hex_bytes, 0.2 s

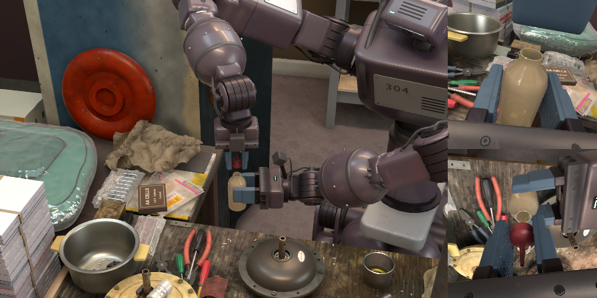R 16 850 1196, 0 100 0, 100 0 3, 24. L 19 929 1196, -100 1 2, 2 0 100, 41. Camera 1072, -1 56 83, 100 1 0

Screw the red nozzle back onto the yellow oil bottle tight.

80180B873800800800C6A800800800800800800957
